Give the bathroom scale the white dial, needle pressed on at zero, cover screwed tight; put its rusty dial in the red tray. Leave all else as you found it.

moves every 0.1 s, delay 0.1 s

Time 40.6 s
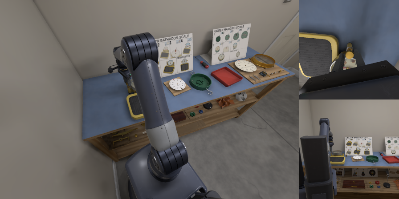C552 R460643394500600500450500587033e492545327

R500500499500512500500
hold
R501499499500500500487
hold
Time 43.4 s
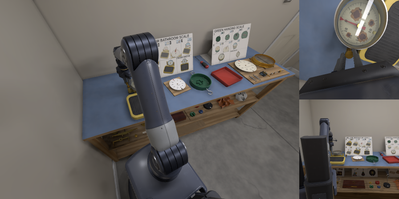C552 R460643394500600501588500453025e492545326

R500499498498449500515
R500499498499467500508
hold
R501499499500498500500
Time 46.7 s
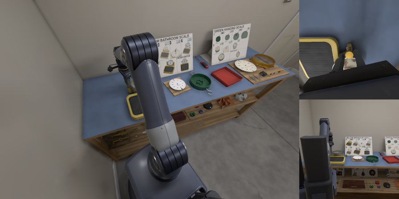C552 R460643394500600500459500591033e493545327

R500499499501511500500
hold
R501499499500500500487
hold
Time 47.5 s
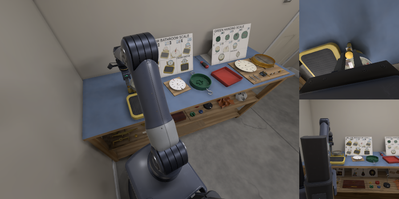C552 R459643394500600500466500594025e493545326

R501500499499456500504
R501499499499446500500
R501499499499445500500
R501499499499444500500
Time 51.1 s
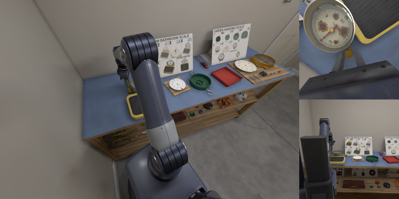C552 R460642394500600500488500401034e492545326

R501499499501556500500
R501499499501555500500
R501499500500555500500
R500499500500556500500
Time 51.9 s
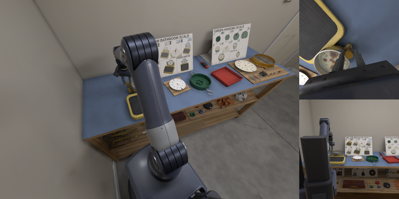C552 R460642394500600500405500532034e493545326

R500500499501555500500
R500499500501556500500
R501499500500551500500
R501499499500533500500
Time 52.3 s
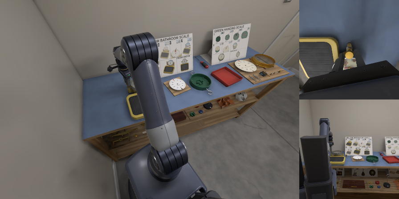C552 R459642394500600500458500591034e493545327

hold
hold
R501499500500500500487
hold
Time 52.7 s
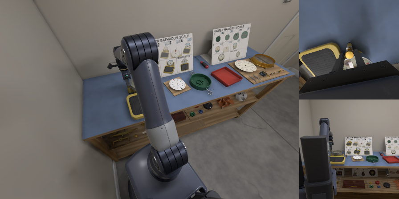C552 R459642394500600500468500595033e493545326

hold
hold
R501500499500500500493
R501500499500500500493
R501500499500500500504
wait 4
R501500499500476500500
R501499499499453500500
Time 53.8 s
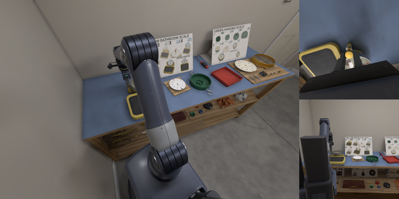C552 R459642394500600500465500593025e493545326

R501499499499445500500
R501499499499445500500
R501499499499445500500
R501499499499445500500
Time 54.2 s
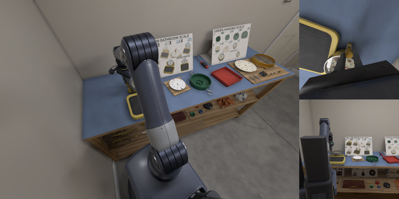C552 R460642394500600500412500547025e493545326

R500499499499444500500
R500499499499445500500
R500499499499445500500
R500498499499445501500
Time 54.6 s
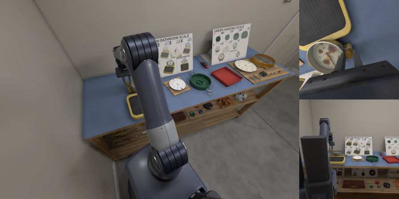C552 R460642394500600500410501456025e492545326

R500498499499445501500
R500498499499445501500
R500498499499444500500
R500498499499444500500
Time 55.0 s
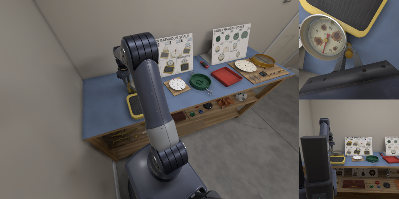C552 R460642394500600501462501408025e493545326

R500498499498444501500
R499498498498445501500
R500498498499445500500
R500498498499445500500
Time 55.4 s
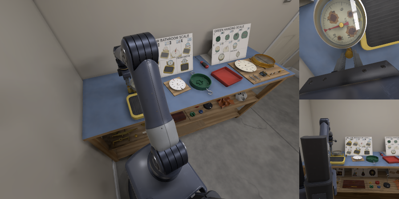C552 R460642394500600500553500415025e493545326

R500498498499445500500
R500498498498445500500
R500497498498445500500
R500497498499448500500
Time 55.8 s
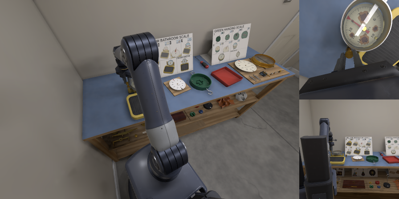C552 R460642394500600500598500482025e493545326

R500499499500467501500
hold
hold
R500499499500500500500
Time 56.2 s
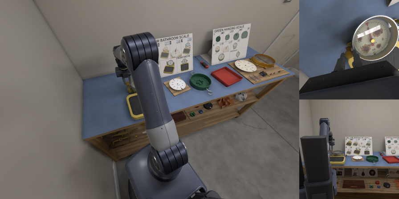C552 R459642394500600500598500522025e493545326

hold
R500497499
R501490499
R500483499
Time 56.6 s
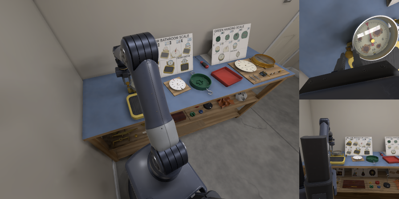C552 R459641394500600500598499522025e492545326

R496482499
R491488498500499500500
R483498496500498500500
R476509494500497500500
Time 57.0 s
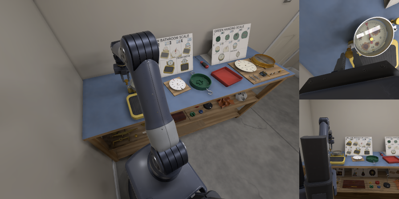C552 R456635394500600500597500523025e491544324

R473521493500494500500
R474530493500492500500
R481535494500494501500
R489536496500497501500
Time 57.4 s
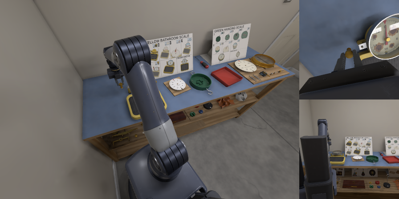C552 R445646391501600500595499531025e484550327

R497529498
R500519499500499500500
R501511499
R501507499
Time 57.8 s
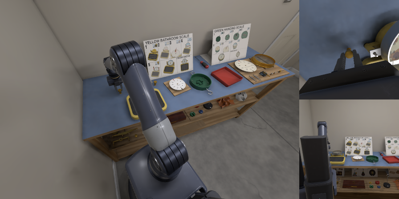C552 R443657390500600500594500533025e482553330

R501503499
R501501500500500500515
R501500500500500500513
hold
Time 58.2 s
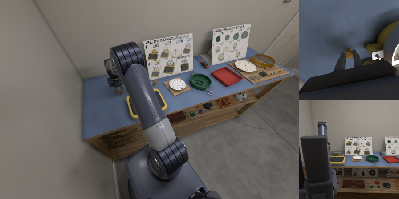C552 R443659390500600500594500533028e481554331

hold
hold
hold
R501488499
R501478499500502500500
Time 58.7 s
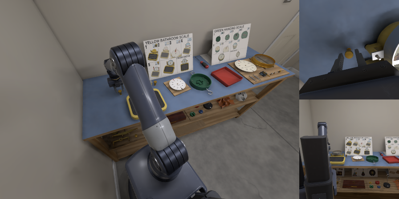C552 R443659390500600500594500533038e482554330

R501478499501509500500
R501483500501518500503
R502488500500531500500
R504490500500542500495
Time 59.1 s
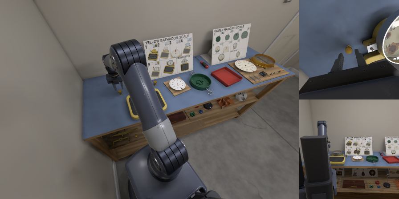C552 R443650390500600500599500514041e483551328

R508490500501549500500
R512488501501551500500
R521485504501551500500
R529483507501550500500
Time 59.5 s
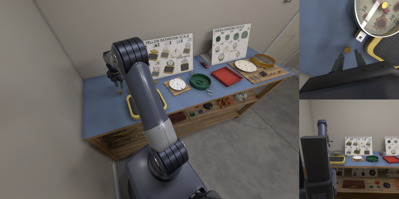C552 R447646391500600500583500444036e487547326

R530485507500543500500
R526488506500534500500
R516498503500521500500
R508506501500510500500
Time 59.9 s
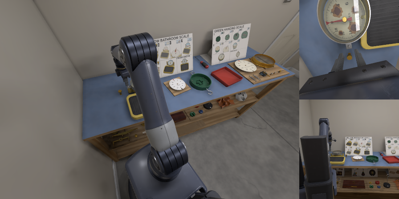C552 R458640394500600500541500409036e492545326

R503506500
hold
hold
hold
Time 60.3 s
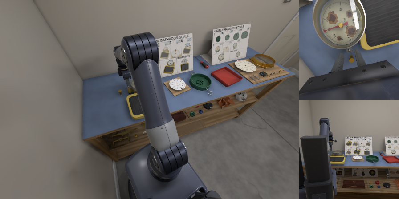C552 R460642394500600500533500406036e493545327

R500507499500500499500
R500514499
R500516499
R501515500
R501512500
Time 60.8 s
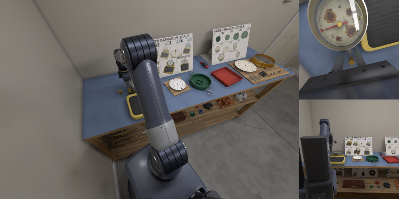C552 R459648394501600500533500406036e491548329

R501510499
R501506499
hold
hold
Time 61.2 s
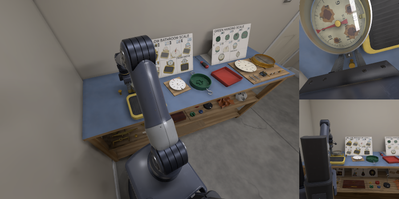C552 R460652394501600500533500406036e491549330

R500499499500500500474
hold
hold
hold
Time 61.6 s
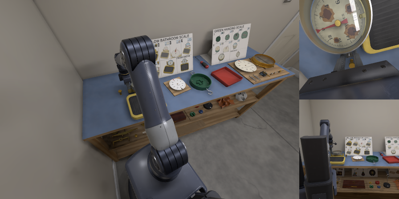C552 R459652394501600500533500406022e491549330

hold
hold
R501493500
R501487500
R501484499
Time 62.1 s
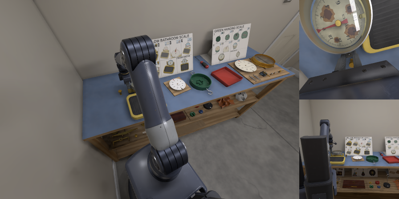C552 R459650394500600500533500406022e491549330

R500485499
R500489500
hold
hold
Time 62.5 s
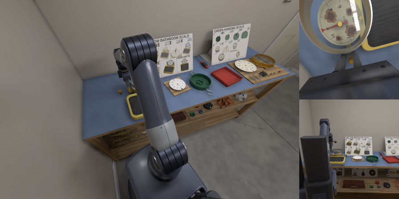C552 R459645394500600500533499406022e492547328

hold
R499492501501499499500
R496485503501495499500
R487488511500484500500
R478496520499474500500
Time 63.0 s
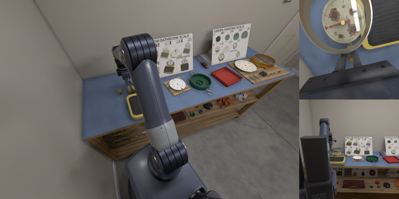C552 R458642396501600500539500408022e492546327

R471502527499465499500
R468505529500462500500
R475513523500469500500
R485523515500478500500
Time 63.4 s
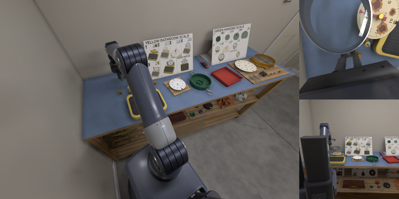C552 R445643407501600499580499439022e484558336

R494535507501486501500
R499542502501492501500
R502539500501496500500
R501529500
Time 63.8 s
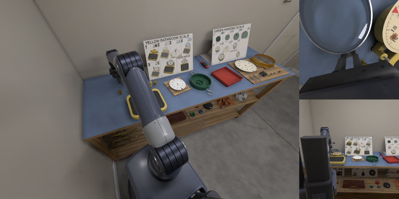C552 R442660410500600499590499456022e480568342

R501516499
R501508499
R501502500
R501501499499500501514
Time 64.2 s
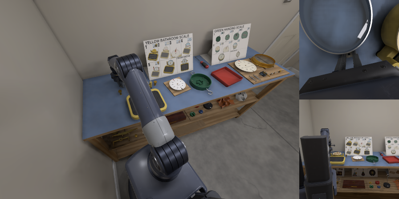C552 R442666410501600501590500456022e479572343

R501501499499500500512
R500501499500500500500
hold
hold
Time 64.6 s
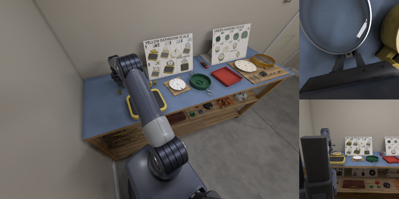C552 R442666410500600500590500456034e479572344

hold
R499489500
R500477500500502500500
R505472499502510501500
R510476497503520502494
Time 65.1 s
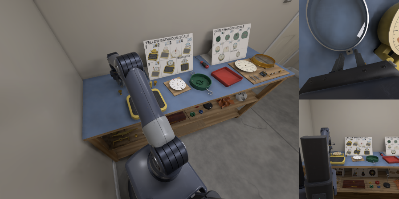C552 R443659410500600501587501451034e481567341

R515477497505533503500
R520478496506543505500
R523478496506548507500
R524478495506550508500
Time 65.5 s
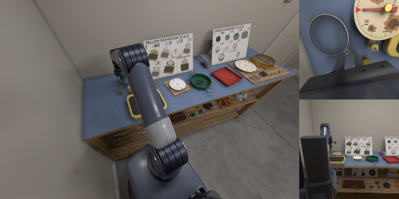C552 R449651409496600509552510415028e485558337

R525480494506550509500
R528483493506550511500
R529487492505549513500
R531489490505548514500
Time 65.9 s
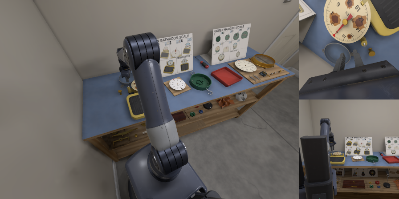C552 R462642406491597523468519407028e496543325

R533491488504548516500
R533494488504546517500
R529497490503539516500
R522500491502531513500
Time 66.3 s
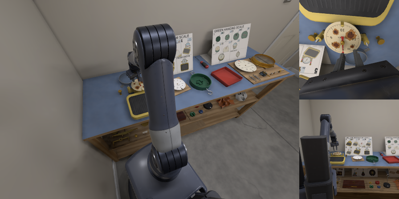C552 R476640402487592536414508449028e504536316

R514508494501520509500
R507513497500509504500
R503510499500503501500
hold
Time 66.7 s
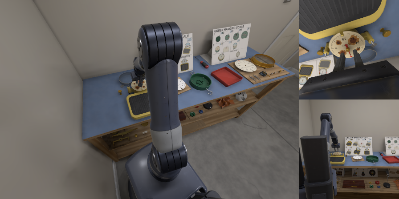C552 R480644401487591539406500467028e506535316

R500500499
hold
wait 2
R502506500
R502512501500501500500
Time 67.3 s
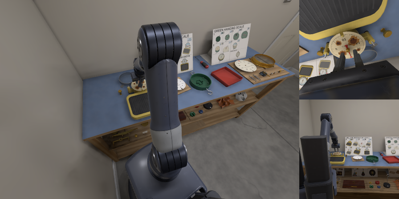C552 R480645401487591539406501467028e505536317

R502514500
R501511499
R501506499
hold
